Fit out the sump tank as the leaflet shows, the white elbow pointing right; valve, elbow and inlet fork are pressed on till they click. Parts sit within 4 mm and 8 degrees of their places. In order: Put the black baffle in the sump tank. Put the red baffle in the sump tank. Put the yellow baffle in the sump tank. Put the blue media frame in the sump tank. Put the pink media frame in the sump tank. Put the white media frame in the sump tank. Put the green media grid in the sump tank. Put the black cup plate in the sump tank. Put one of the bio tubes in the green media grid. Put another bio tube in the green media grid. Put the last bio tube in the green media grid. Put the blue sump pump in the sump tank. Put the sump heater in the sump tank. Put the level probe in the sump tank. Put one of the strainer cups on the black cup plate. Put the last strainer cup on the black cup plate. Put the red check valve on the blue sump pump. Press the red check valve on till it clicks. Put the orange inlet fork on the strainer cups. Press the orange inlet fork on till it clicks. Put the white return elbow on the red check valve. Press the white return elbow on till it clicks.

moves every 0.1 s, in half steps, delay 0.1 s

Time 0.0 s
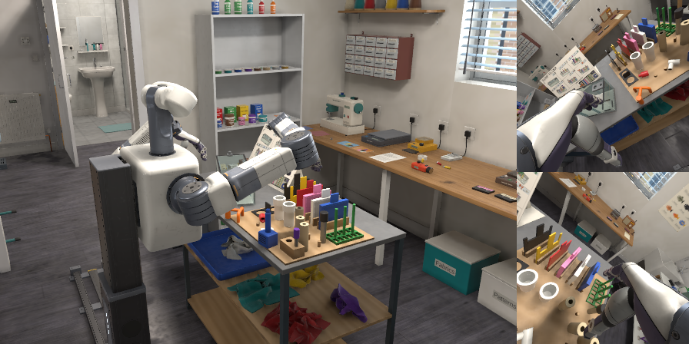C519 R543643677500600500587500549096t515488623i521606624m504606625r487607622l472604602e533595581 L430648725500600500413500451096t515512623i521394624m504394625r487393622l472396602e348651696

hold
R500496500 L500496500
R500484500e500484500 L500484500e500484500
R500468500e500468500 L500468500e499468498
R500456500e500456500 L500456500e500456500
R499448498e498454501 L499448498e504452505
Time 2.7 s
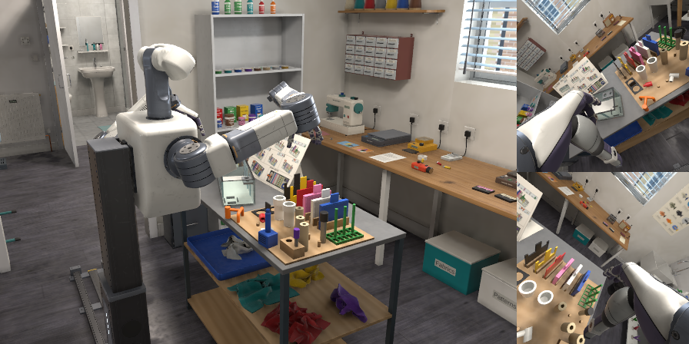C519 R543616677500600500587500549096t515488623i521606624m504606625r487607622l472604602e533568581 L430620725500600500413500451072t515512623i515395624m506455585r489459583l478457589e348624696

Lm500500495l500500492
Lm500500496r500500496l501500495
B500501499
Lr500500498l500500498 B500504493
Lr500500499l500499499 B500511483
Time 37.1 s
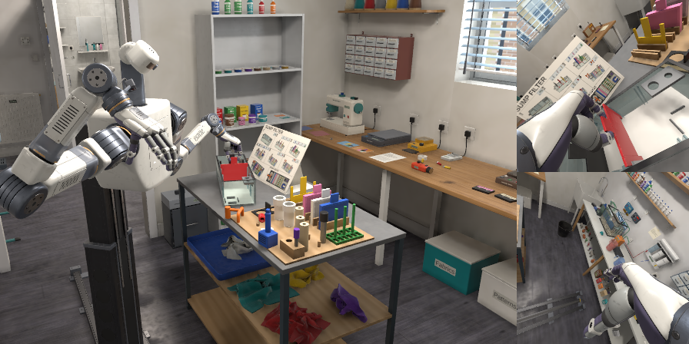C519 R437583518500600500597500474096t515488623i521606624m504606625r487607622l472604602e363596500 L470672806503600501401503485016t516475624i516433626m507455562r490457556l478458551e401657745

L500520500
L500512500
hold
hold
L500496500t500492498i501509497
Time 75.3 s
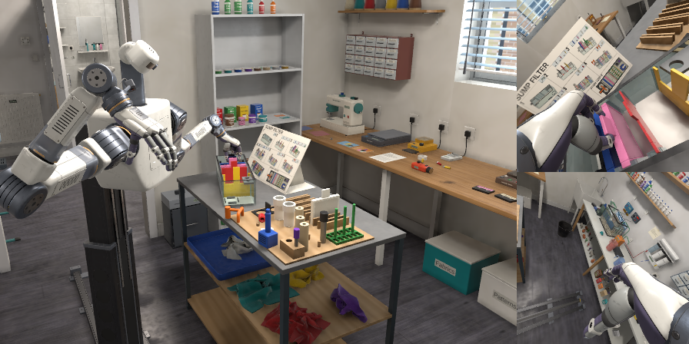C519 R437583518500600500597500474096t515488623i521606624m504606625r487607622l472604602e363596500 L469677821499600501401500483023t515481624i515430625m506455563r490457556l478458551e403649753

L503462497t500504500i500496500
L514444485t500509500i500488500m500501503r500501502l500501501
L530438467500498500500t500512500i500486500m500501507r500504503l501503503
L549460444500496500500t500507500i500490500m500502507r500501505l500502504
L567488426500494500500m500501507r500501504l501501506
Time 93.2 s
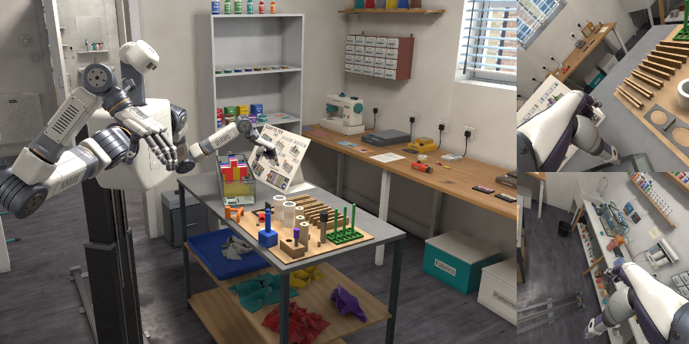C519 R437583518500600500597500474096t515488623i521606624m504606625r487607622l472604602e363596500 L513666761500600500404500473067t515511624i515400626m506457574r490460566l479461560e417656749

L568504416500494500500
L569504415500494500500
L568504416498494501500
L568502416499494498500
L568502416499494498500
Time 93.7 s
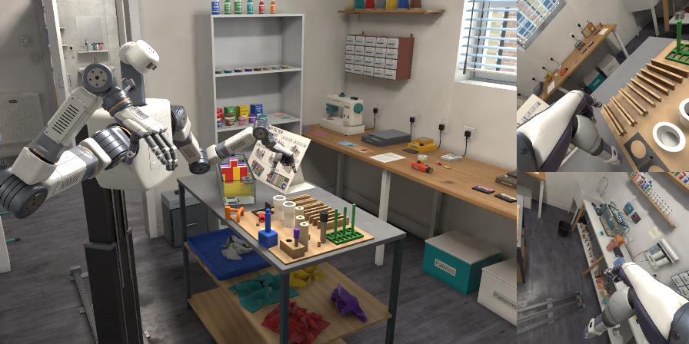C519 R437583518500600500597500474096t515488623i521606624m504606625r487607622l472604602e363596500 L531666738499600500405499467067t515511624i515400626m506457574r490460566l479461560e437656746

L568504416500494500500
L568504416500494500500
L569504413499494498500
L568504416499494498500
L569504415500494500500
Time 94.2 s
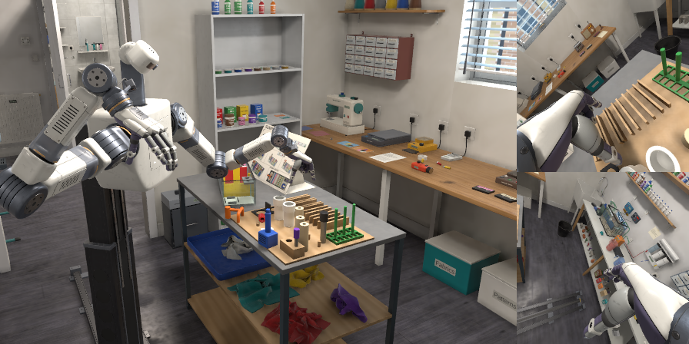C519 R437583518500600500597500474096t515488623i521606624m504606625r487607622l472604602e363596500 L550667714500600500408500462067t515511624i515400626m506457574r490460566l479461560e458656732

L569504415500494500500
L567504414499494498500
L568502416499494498500
L568502416500494500500
L566504416500494500500
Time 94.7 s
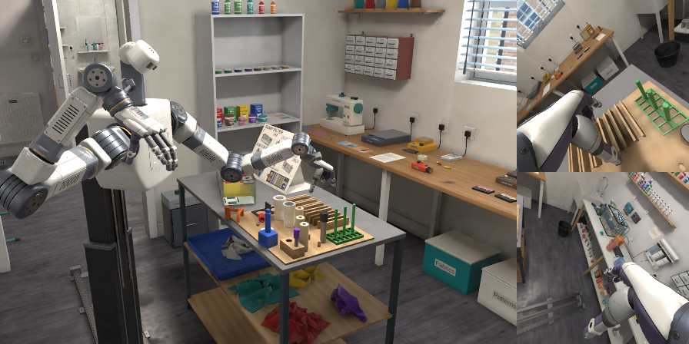C519 R437583518500600500597500474096t515488623i521606624m504606625r487607622l472604602e363596500 L567668693499600500410499457067t515511624i515400626m506457574r490460566l479461560e477652711

L564504419499494498500
L559504427499494498500
L539514450
L523524472499498498500
L508518491
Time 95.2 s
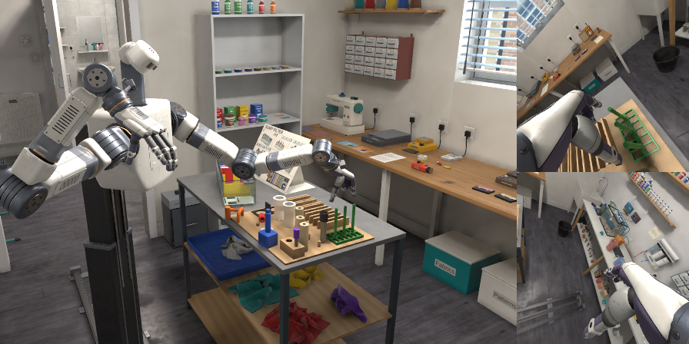C519 R437584518500600500597500474096t515488623i521606624m504606625r487607622l472604602e363596500 L585670671499600500412499452067t515511624i515400626m506457574r490460566l479461560e489641691

L502506499
hold
hold
hold
L501516502t500502499i500494498
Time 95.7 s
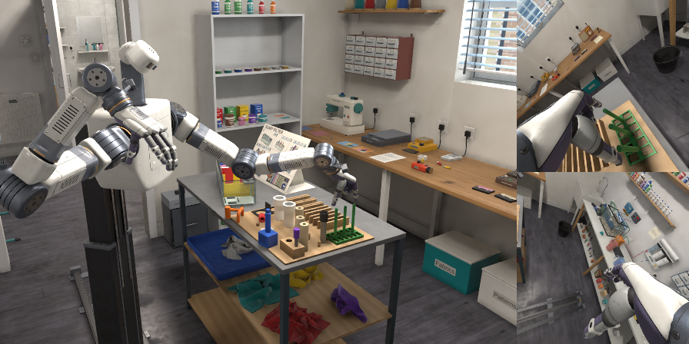C519 R437583518500600500597500474096t515488623i521606624m504606625r487607622l472604602e363596500 L586672670500600500413500452067t515511624i515400626m506457574r490460566l479461560e489641690

L499532503
L499536503
L500530500
L499518498
hold
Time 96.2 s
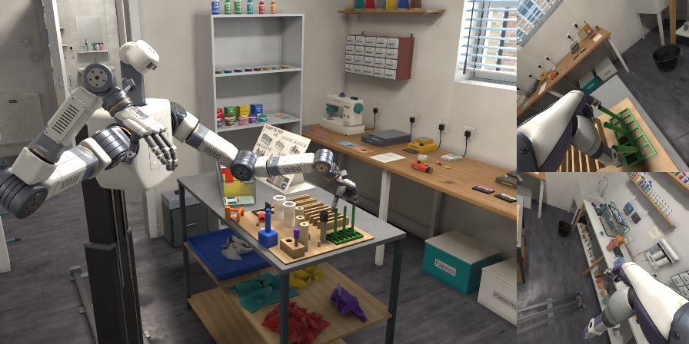C519 R437583518500600500597500474096t515488623i521606624m504606625r487607622l472604602e363596500 L586679670500600499413500452071t515513623i515396624m506457574r490460566l479461560e488643690

L500502500i500498499
Lt500499501
Li500497499
Lt500490503i500501500
Lt500486504i500506502m500500499r500500499l500500499
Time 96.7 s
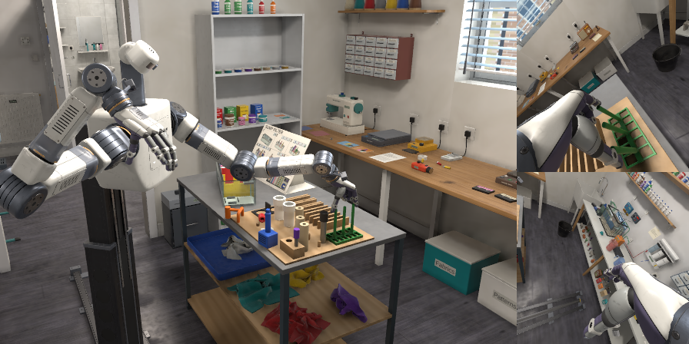C519 R437583518500600500597500474096t515488623i521606624m504606625r487607622l472604602e363596500 L586680670500600500413500452073t515513623i515395624m506457574r490460566l479461560e488643689

Lt500483503i500512503m500500497r500500497l501500497
Lt500485503i500515504
L500500500m500500497r500500497l501499497
L500490500502498499500t500487502i500514504m500500497r500500497l501500497
L500478500m500500497r500500497l500500498
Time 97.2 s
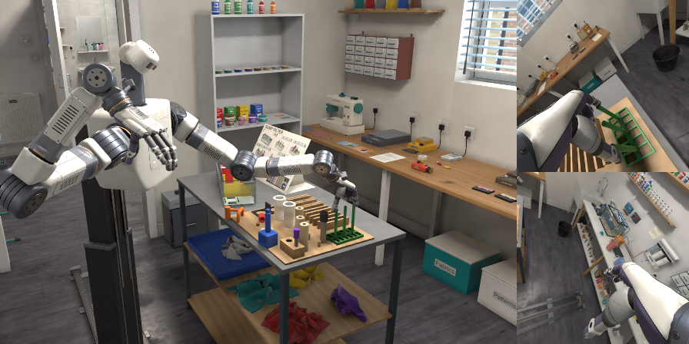C519 R437583518500600500597500474096t515488623i521606624m504606625r487607622l472604602e363596500 L586679670500600500413500451068t515509624i515396624m507457570r490460563l479461556e488643689

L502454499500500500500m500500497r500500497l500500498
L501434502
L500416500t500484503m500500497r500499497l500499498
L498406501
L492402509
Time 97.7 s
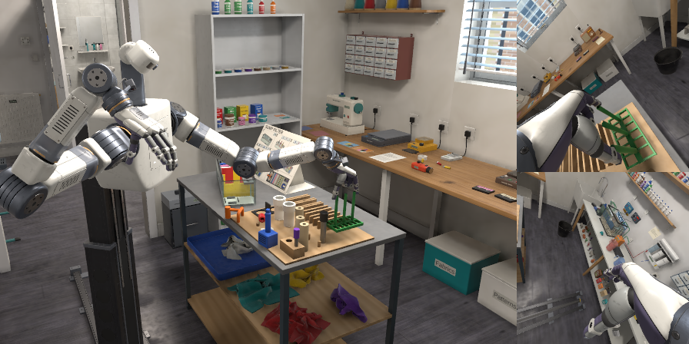C519 R437583518500600500597500474096t515488623i521606624m504606625r487607622l472604602e363596500 L586663670500600500413500451068t515510624i515397625m507457566r491459558l479460553e490639689

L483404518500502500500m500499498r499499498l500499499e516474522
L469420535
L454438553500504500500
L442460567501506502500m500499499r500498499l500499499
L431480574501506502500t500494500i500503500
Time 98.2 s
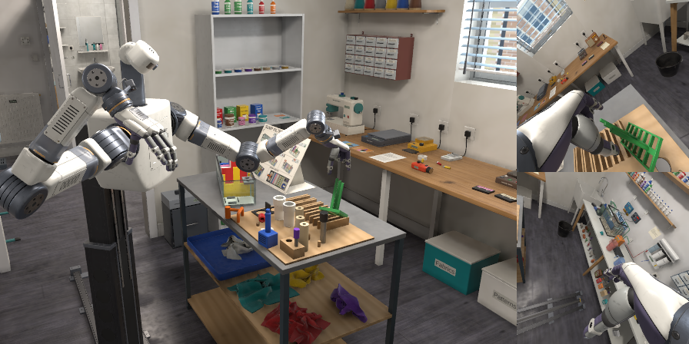C519 R437584518500600500597500474096t515488623i521606624m504606625r487607622l472604602e363596500 L580643677501600500412501453052t515498626i515407627m507456563r490458556l478459552e492636697

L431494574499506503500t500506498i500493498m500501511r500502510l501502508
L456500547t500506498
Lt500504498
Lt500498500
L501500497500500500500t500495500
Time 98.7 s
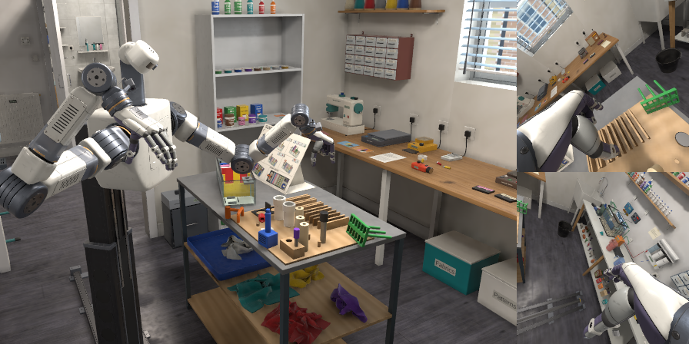C519 R437583518500600500597500474096t515488623i521606624m504606625r487607622l472604602e363596500 L566640692500600500410500456052t515499624i516407627m507457574r490460566l479461559e485642709

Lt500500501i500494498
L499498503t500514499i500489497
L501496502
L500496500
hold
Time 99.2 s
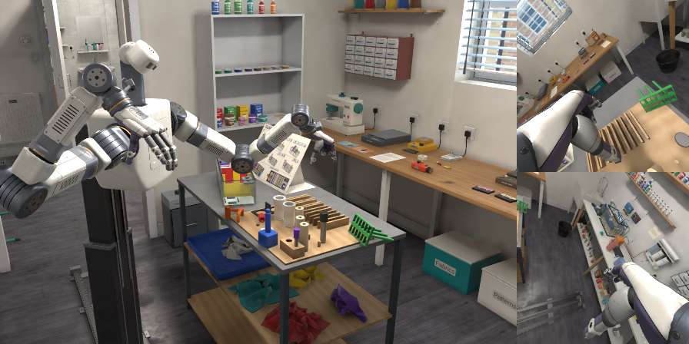C519 R437583518500600500597500474096t515488623i521606624m504606625r487607622l472604602e363596500 L566639692500600500410500456064t515508624i515400626m507456574r490460566l479461559e486642709

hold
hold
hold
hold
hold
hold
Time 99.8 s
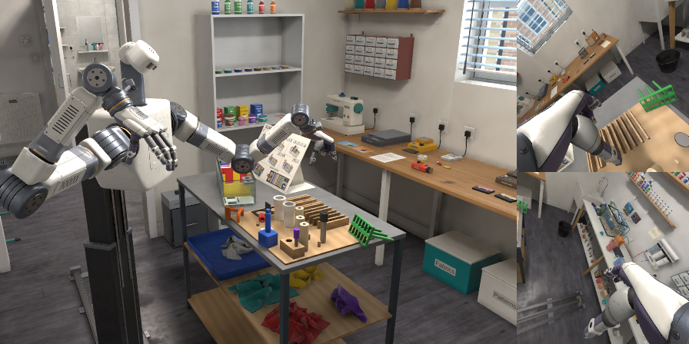C519 R437583518500600500597500474096t515488623i521606624m504606625r487607622l472604602e363596500 L566639691500600500410500456068t515510624i515398625m507456574r490460566l479461559e486642709

B503496494
B511488481
B522478464
B531470449
B538465439
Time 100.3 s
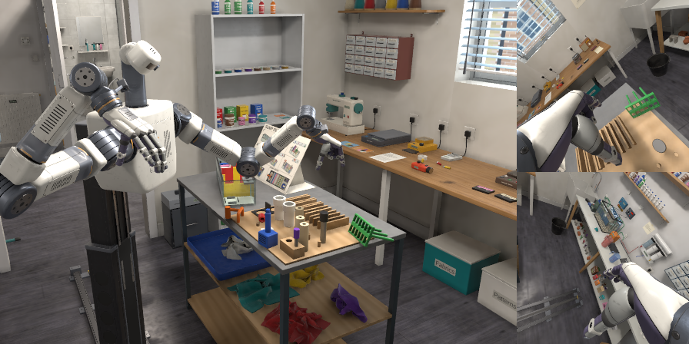C519 R431582509500600499594499467096t515488623i521606624m504606625r487607622l472604602e359596496 L574639671500600499407500463068t515510624i515398625m507456574r490460566l479461559e492642698

B542464435
B543466435
B539472441
B533479451
B524487465
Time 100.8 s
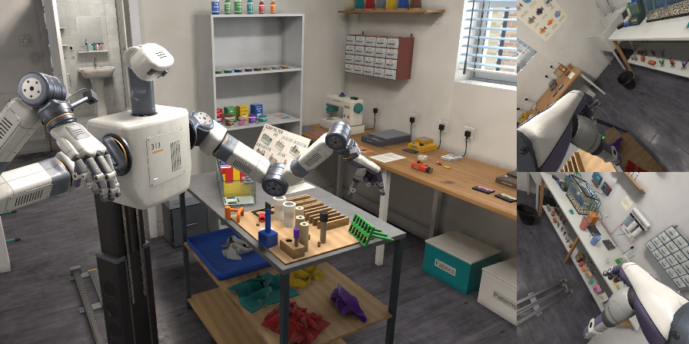C519 R415584475500600500584500446096t515488623i521606624m504606625r487607622l472604602e341596482 L592639600500600500401500486068t515510624i515398625m507456574r490460566l479461559e518642647

B513494482
hold
hold
hold
hold
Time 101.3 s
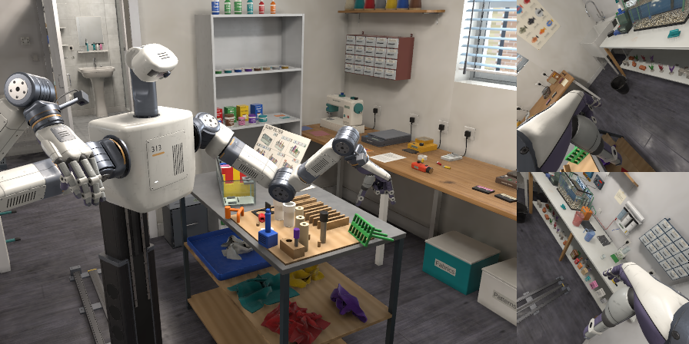C519 R412583471500600500582500442096t515488623i521606624m504606625r487607622l472604602e336596480 L594639588500600500400500490068t515510624i516398625m507456574r490460566l479461559e524642632

hold
hold
hold
hold
hold
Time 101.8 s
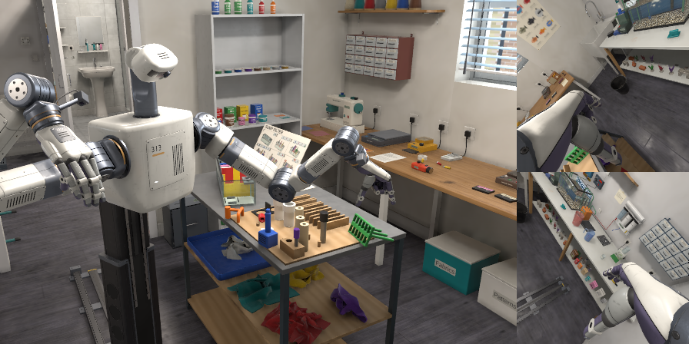C519 R412584470500600500582500442096t515488623i521606624m504606625r487607622l472604602e336596480 L594639587500600500400500490068t515510624i516398625m507456574r490460566l479461559e524642633

L500504500t500498500i500501500
L501524497t500486501i500511501
L499550498t500486501
L500578500t500489500i500507499
L501594502t500497500i500500499
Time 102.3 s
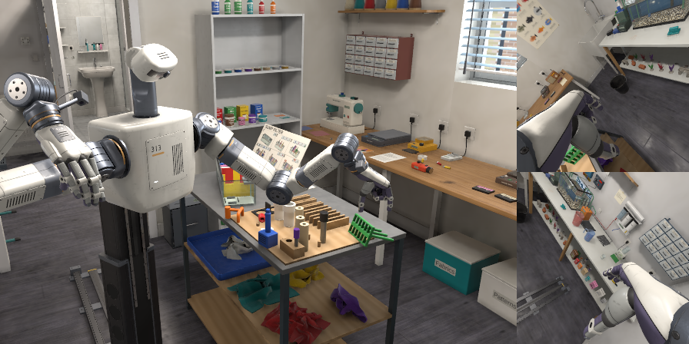C519 R412584470500600500582500442096t515488623i521606624m504606625r487607622l472604602e336596480 L594647587500600500400500490050t515497625i516409626m507456574r490460566l479461559e522645634

L501604502t500499500i500502500
L500606500t500495500i500504500r500500499
L500608500t500499500i500502500r500499500
L500606500t500497500i500503500
L498610501t499502500i499499500r500500501
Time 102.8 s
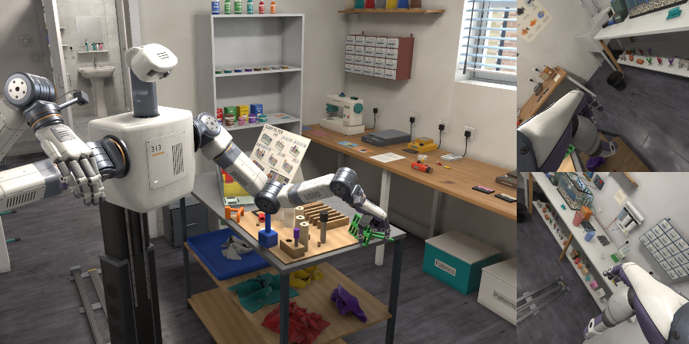C519 R412583471500600500582500442096t515488623i521606624m504606625r487607622l472604602e336596480 L594675587500600500400500490044t515493625i516412626m507456574r490460566l479461559e513656638

L499606504e473522515
L497598522503508497500t500502500
L495580544507516496500
L492546568508524493500
L493508584510530493500
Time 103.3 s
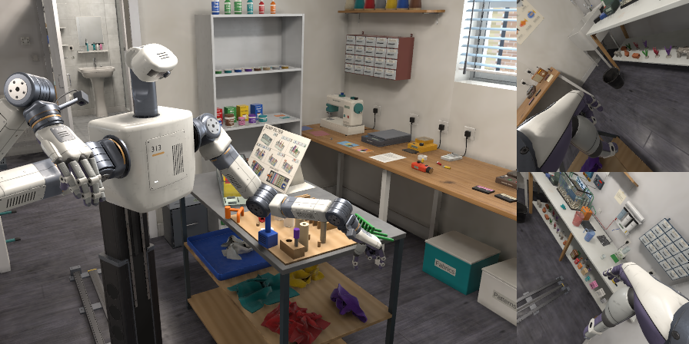C519 R412584470500600500582500442096t515488623i521606624m504606625r487607622l472604602e336596480 L593701594502600503400502499046t515495625i515412626m507456574r490460566l479461559e505662645

L491486591510534493500
L491476591510534493500
L491474591510534493500
L491474591512534492500
L491474591512532492500
